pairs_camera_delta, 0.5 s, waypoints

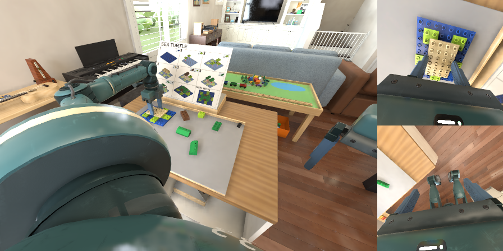R 260 98 222, 0 76 64, 61 51 -60, 110. L -168 -84 742, 2 76 65, 45 -58 67, 57. Base. Head 52 40. Camera 465, 0 -77 -64

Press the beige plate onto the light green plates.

L: position x=+0 y=+8 z=+6 grip=-10
